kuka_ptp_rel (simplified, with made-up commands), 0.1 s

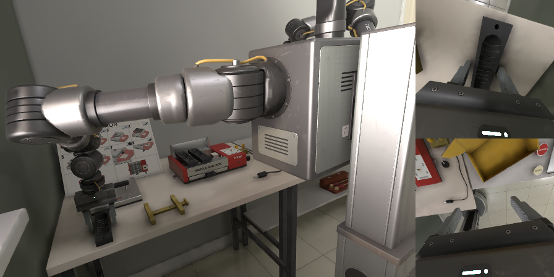R joints -39 137 52 117 -75 31 156, 450 -337 312, 0 0 -100, 0 -100 0, 110. L joints 93 70 -118 93 -65 -1 109, 430 554 17, 0 0 -100, 6 100 0, 60. Torso joints 722. Base. Camera -311 540 452, 85 -45 -27, -49 -87 -9

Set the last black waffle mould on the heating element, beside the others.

L: PTP_REL {A1 -0.06, A2 -0.03, A3 -0.02, A4 -0.06, A5 0.03, A6 0.03, A7 -0.04}
L: GRIP(19.7)
